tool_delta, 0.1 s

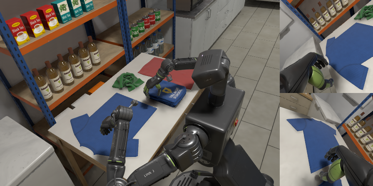R 0 917 1066, 1 100 0, -99 1 -17, 47, tips 15 16 125, 21 78 126, 4 78 125, -12 77 122, -27 80 109. L -207 835 707, 0 100 0, 82 0 -57, 47, tips 15 -16 124, 21 -78 126, 4 -78 125, -12 -78 122, -27 -80 109. Base. Camera 1872, -6 64 77, 100 10 0

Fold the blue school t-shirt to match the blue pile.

R499505516500500500494t500502500i500496500m500496500r500496500l500497500 L521509526501500500491t500498500i500502500m500503500r500502500l500502500 B500500500
